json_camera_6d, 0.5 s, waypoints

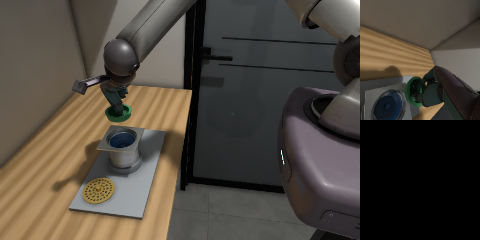R -186 -30 702, 10 73 68, -63 -48 61, 1, tips 15 35 124, 16 58 125, 7 44 68, -10 41 61, -22 40 55. Camera 568, 2 -81 -59
{"arm": {"position": [-0.186, -0.030, 0.702], "rotation": [-0.770, 0.487, -0.411, -0.630, -0.481, 0.609], "gripper": 0.001, "thumb": [0.015, 0.035, 0.124], "index": [0.016, 0.058, 0.125], "middle": [0.007, 0.044, 0.068], "ring": [-0.010, 0.041, 0.061], "little": [-0.022, 0.040, 0.055]}}

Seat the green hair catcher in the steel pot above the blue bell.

{"arm": {"position": [-0.172, 0.026, 0.672], "rotation": [-0.769, 0.495, -0.405, -0.630, -0.477, 0.613], "gripper": 0.000, "thumb": [0.015, 0.040, 0.123], "index": [0.017, 0.053, 0.124], "middle": [0.007, 0.043, 0.068], "ring": [-0.010, 0.041, 0.061], "little": [-0.021, 0.040, 0.055]}}
